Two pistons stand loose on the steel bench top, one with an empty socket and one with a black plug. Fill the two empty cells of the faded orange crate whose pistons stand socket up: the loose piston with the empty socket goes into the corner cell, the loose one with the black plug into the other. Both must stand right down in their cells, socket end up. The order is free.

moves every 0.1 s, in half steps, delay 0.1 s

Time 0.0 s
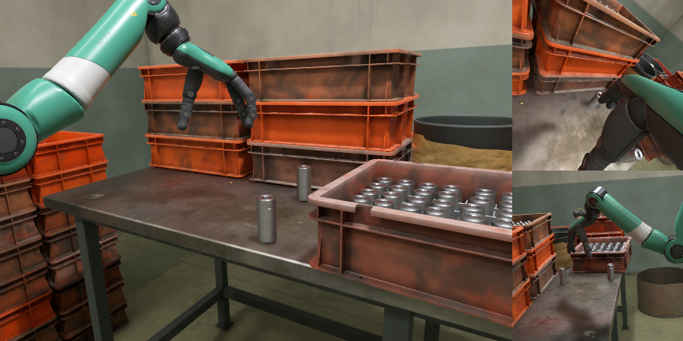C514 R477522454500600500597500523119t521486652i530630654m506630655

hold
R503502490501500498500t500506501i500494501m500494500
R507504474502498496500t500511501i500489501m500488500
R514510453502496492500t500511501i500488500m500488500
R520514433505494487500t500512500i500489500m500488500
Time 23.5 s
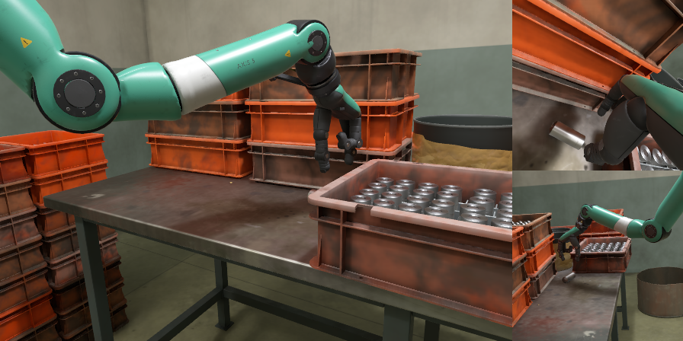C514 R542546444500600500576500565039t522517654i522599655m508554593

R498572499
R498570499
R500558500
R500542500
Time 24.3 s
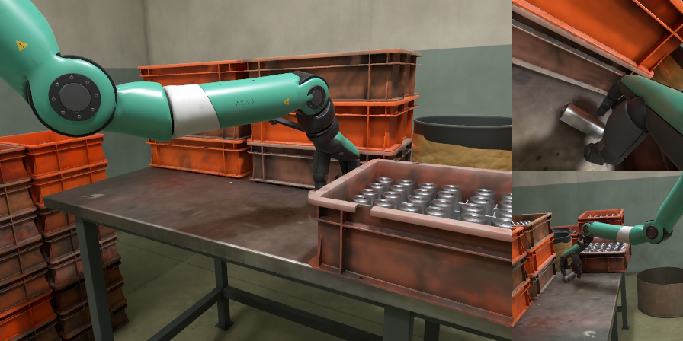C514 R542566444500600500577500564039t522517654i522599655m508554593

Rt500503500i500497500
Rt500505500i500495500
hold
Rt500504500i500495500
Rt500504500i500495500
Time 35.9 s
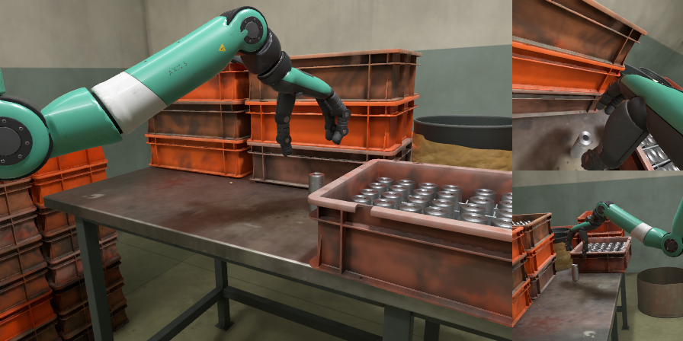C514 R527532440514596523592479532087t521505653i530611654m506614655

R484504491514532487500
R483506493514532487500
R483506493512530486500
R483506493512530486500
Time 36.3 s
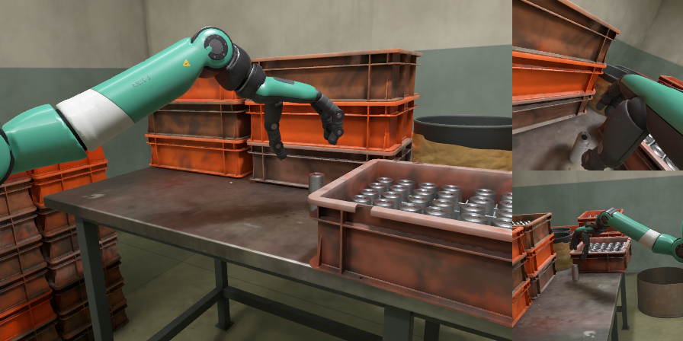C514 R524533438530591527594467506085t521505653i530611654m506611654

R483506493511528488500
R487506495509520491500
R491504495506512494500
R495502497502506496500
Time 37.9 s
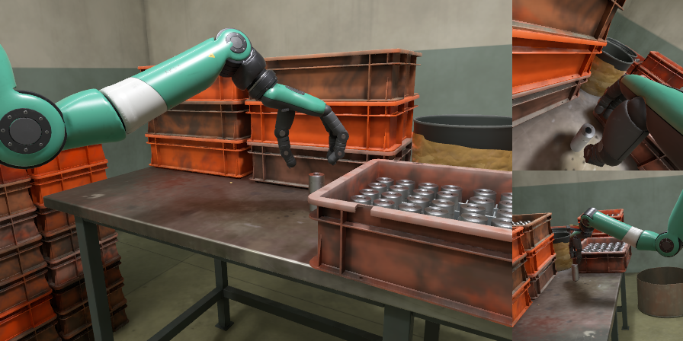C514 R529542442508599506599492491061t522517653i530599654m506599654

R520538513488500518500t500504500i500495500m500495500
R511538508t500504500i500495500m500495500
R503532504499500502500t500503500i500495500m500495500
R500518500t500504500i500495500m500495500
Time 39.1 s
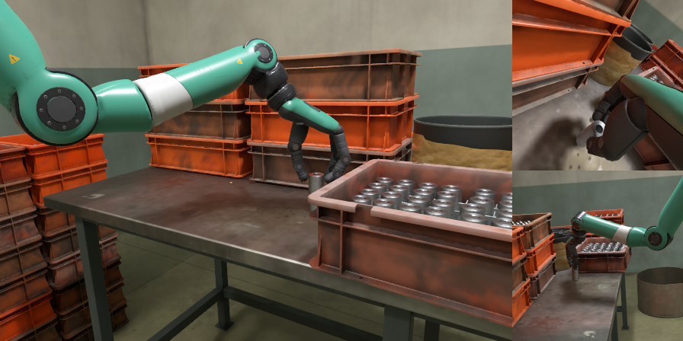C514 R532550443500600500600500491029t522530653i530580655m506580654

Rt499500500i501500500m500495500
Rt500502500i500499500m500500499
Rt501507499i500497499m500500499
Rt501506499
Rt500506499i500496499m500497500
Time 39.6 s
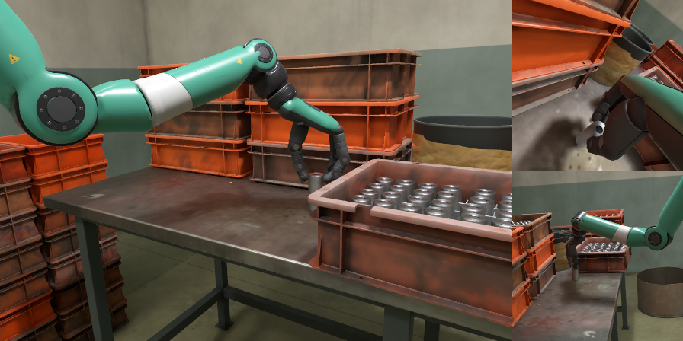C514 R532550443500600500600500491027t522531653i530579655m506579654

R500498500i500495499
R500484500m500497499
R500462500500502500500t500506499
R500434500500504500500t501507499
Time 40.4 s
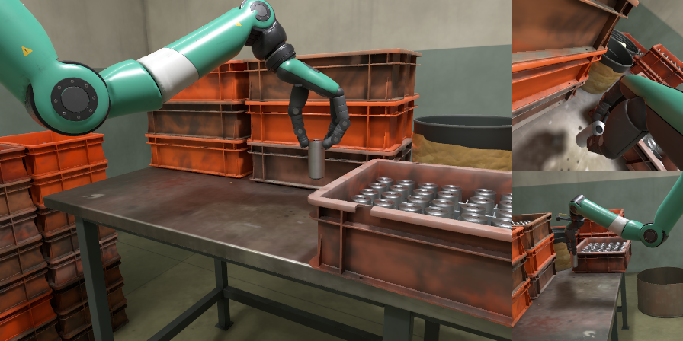C514 R532526442500600501599500484026t522531654i530578655m506578654

R506416442499508502500
R511442417498508499500
R513470400498510499500
R511490395499510502500
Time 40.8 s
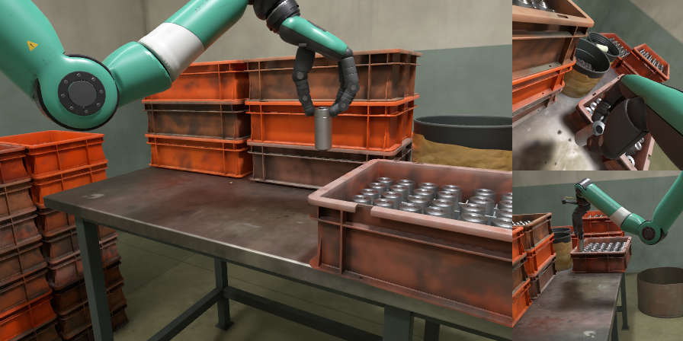C514 R533513426500600500597500477026t522531654i530578654m506578654

R512498393499510502500
R514500394499510502500
R512502393499510502500
R512500393498510499500
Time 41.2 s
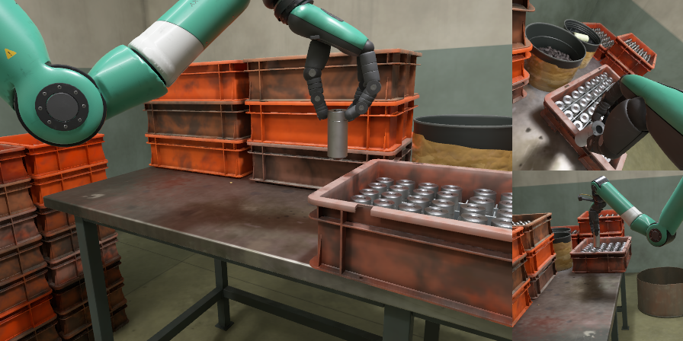C514 R536513402499600501596501470026t522531654i530578654m506578654

R511500395498510499500
R513502400498508499500
R511506408499506502500
R506514433
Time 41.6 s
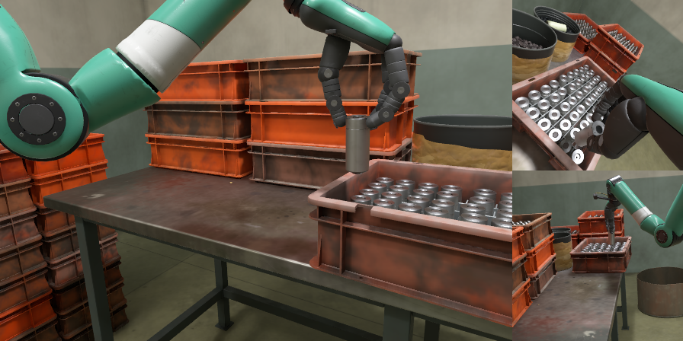C514 R538514380499600501594501465026t522531654i530578654m506578654

R503522465498502499500
R501518489
R501506498
hold
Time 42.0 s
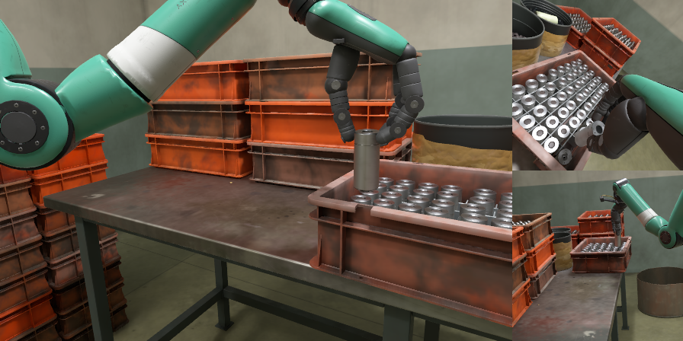C514 R539518376500600500593500464026t522531654i530578654m506578654

hold
R500520500
R500544500
R500566500
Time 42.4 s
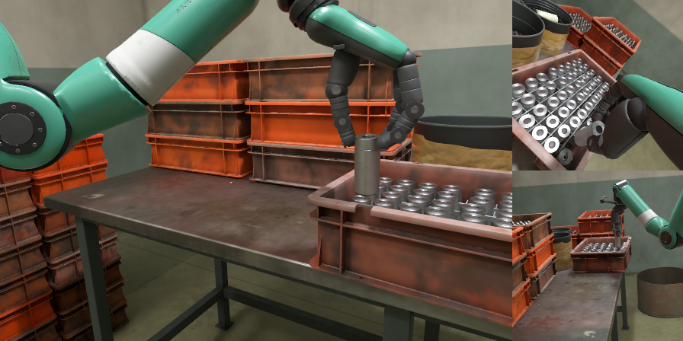C514 R539523376500600500593500464026t522531654i530578654m506578654

R500578500
R498578499
R498568499
R500552500
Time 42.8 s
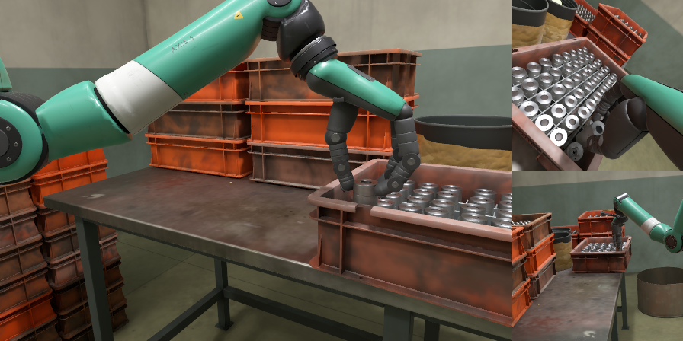C514 R539539376499600500593500464026t522531654i530578654m506578654

R500536500
R500516500
hold
hold
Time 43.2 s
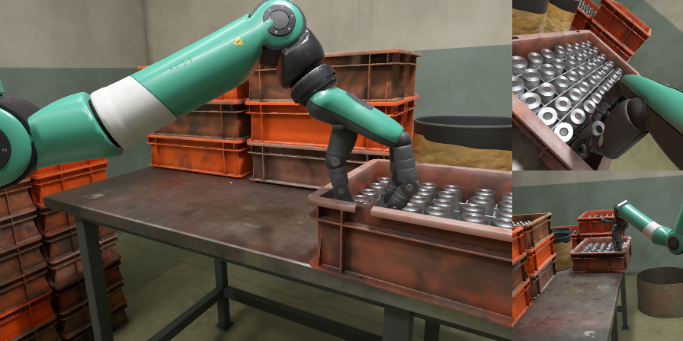C514 R539544376500600500593500464026t522531654i530578654m506578654

hold
Rt500504499i500498500m500499500
Rt499500500i500499500m500499500
Rt500499500i500501500m500501500
Rt500498500i500502500m500502500
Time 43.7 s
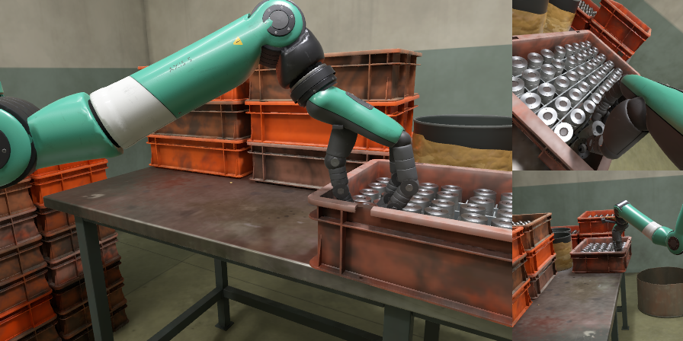C514 R539544376500600500593500464028t522530654i531578655m505579655

Rt500498500i500504500m500503500
Rt500494500i500510500m500510500
Rt500497500
Ri499506500
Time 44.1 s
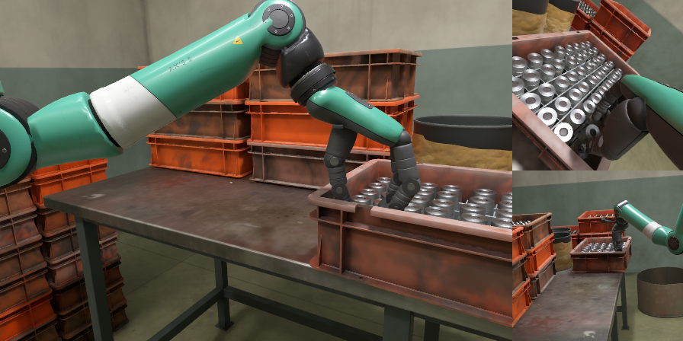C514 R539544376500600500593500464038t521527654i531585654m505585655

hold
hold
hold
R500498500
R500490500
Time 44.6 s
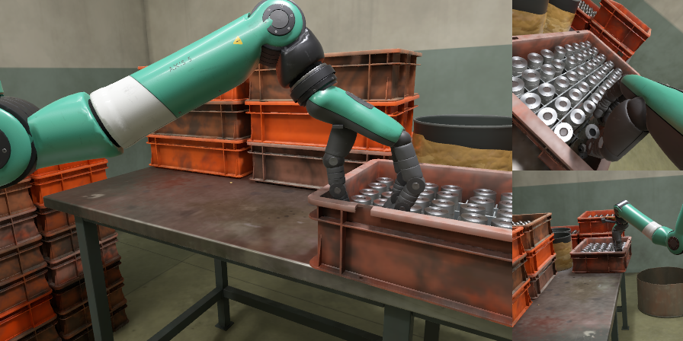C514 R539544376500600500593500464043t521526654i530589654m505589655

R500476500
R500462500
R500448500
R500450500
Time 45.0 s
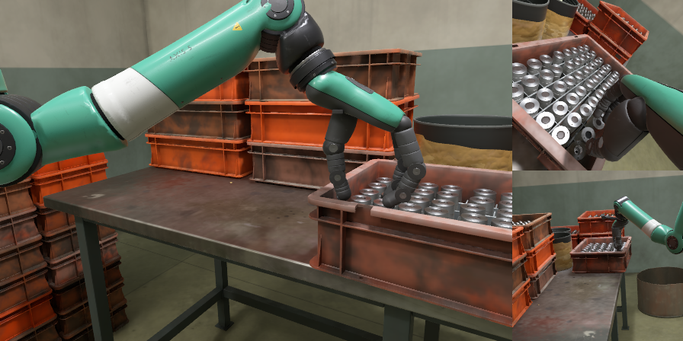C514 R539536376500600500593500464043t521526654i530589654m505589655

R500462500
R500478500
hold
R500498500
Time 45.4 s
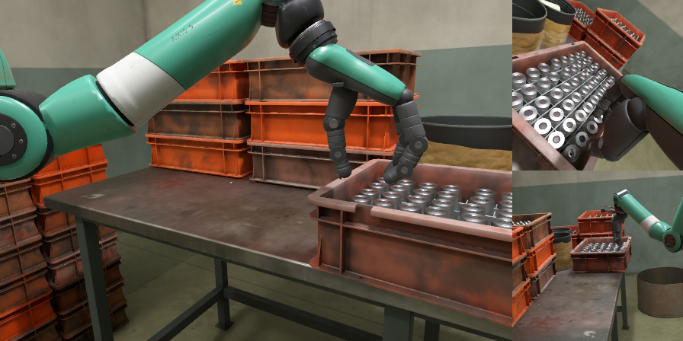C514 R539530376500600500593500464043t521526654i530589654m505589655

hold
hold
R489482499500500496500t500496500i500505500m500504500
R475464496502500488500t500491500i500510500m500510500
R456452492504500480500t500486500i500515500m500515500
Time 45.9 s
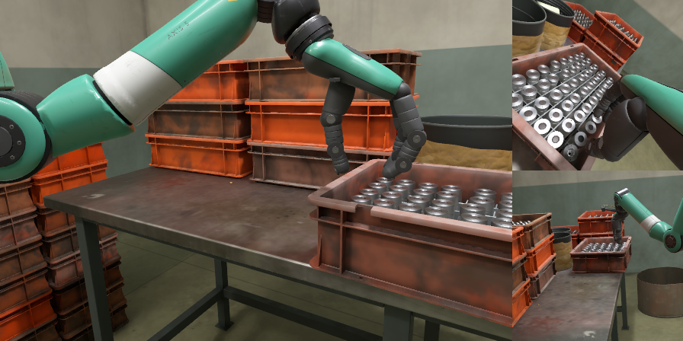C514 R537526375504600501593496464051t521522654i530594655m505594655

R443448492506500472500t500483500i500516500m500517500
R431452490505500466500t500482500i500517500m500517500
R425462487506500464500t500482499i500515500m500517499
R419470486506500467500t500483499i500513501m500517500
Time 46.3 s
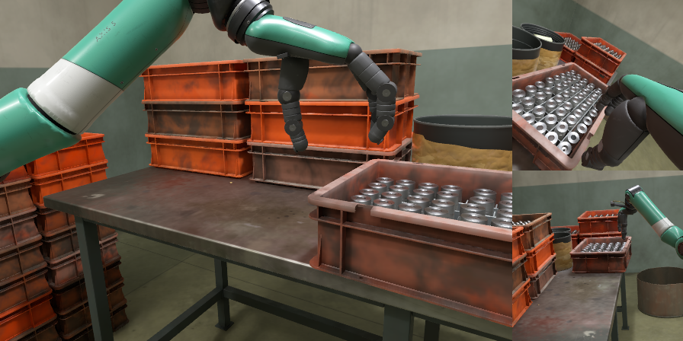C514 R523516373528596504590475463094t521501654i530615655m505616655

R416478487504500471500t500486498i500514499m500515500
R433484489504500480500
R456490492502500488500t500496499i500505498
R480496496
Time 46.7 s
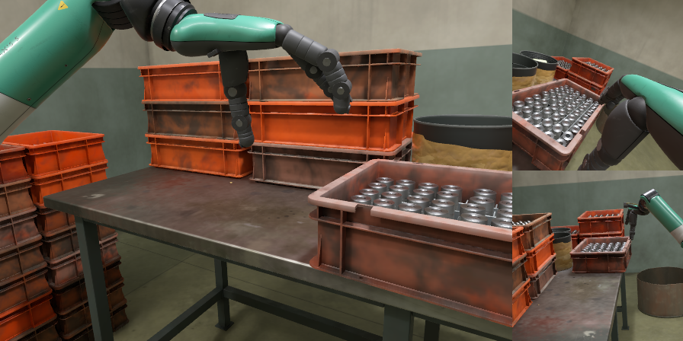C514 R510512371544589507584461462119t521487652i530628654m505630655

hold
Ri500504499
R499500502
hold
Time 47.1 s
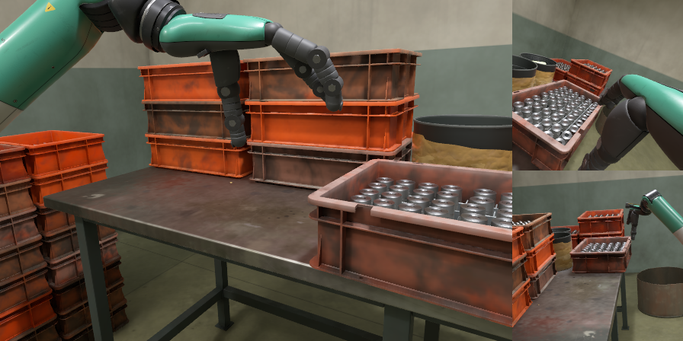C514 R509512371544589507584461462119t521486652i530627654m505630655

hold
hold
hold
hold
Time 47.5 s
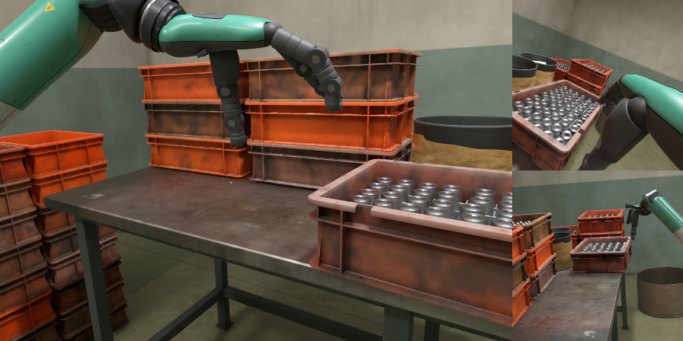C514 R509512371544589507584461462119t521486652i530629654m505630655

hold
hold
hold
hold
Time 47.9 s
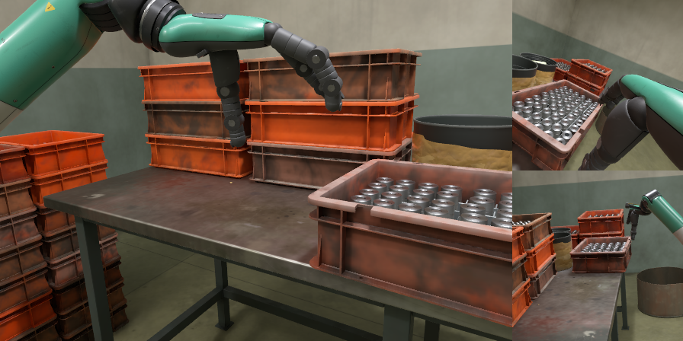C514 R509512371544589507584461463119t521486652i530629654m505630655

done
